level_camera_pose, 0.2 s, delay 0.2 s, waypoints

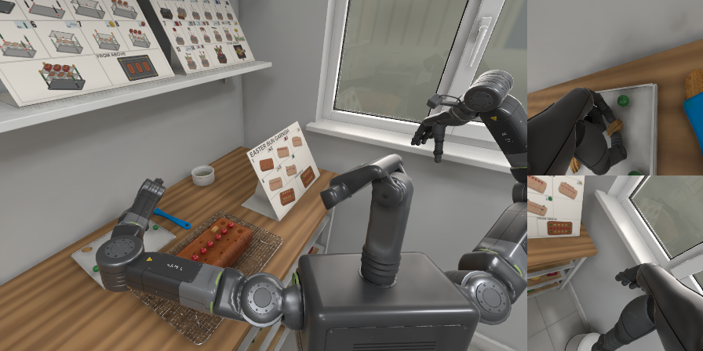R 487 329 690, 0 100 0, -2 0 100, 96, tips 15 -12 123, 21 106 124, 4 106 125, -13 107 122, -28 104 102. L -477 677 708, 0 100 0, 100 0 -2, 6, tips 18 -32 105, 18 -63 106, 6 -44 72, -10 -40 64, -21 -40 58. Base. Camera 679, 0 52 86, 100 0 0
R622582423500600500498500600096t500500500i500500500m500500500r500500500l500500500 L381669427500600500600500498006t500500500i500500500m500500500r500500500l500500500 B500500500

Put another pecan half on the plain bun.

L381668427501600500600499498000t501498499i500504500m500500497r500500495l500500496
